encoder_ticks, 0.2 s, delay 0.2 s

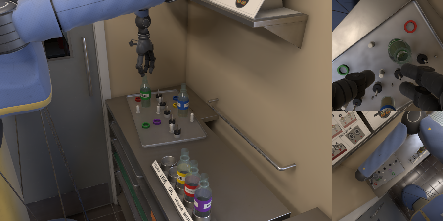R joints 100 0 -108 98 -71 7 143, 650 207 235, 0 -1 -100, 71 70 0, 37, tips 0 -30 177, 15 29 178, -15 29 178. Torso joints 905. Base. Camera 197 -1327 919, 30 81 -50, 94 -35 0
3190,2046,817,3158,1240,2133,3671,37,0,-30,177,15,29,178,-15,29,178,905,0,0,2048

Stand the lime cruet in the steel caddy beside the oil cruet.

3190,2008,817,3115,1244,2144,3669,37,0,-30,177,15,29,178,-15,30,178,905,0,0,2048
